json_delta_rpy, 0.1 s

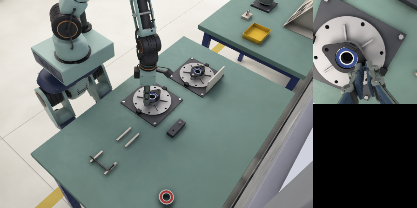R 354 102 922, -1 0 -100, 69 -73 0, 8. Camera 837 -452 1769, -39 51 -77, 75 66 5

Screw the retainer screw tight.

{"arm": {"position": {"x": 0.3, "y": -0.1, "z": -0.1}, "grip": 0.13}}
